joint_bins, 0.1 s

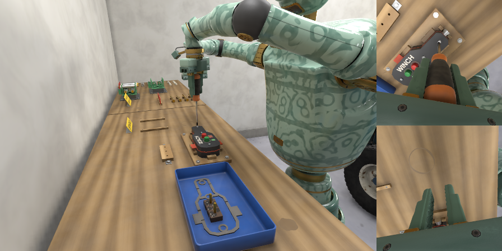R joints 121 72 -103 126 137 -113 -1, 395 -318 148, -1 0 -100, -100 -1 1, 18. L joints 124 -13 -98 70 149 -104 55, 434 -135 203, 0 1 -100, -85 -53 -1, 29. Torso joints 274. Base. Camera 619 662 375, -17 -92 -35, -98 20 -5

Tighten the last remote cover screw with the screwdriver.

128 128 128 128 128 128 128 42 127 128 129 127 128 127 172 0 128 128 128 128
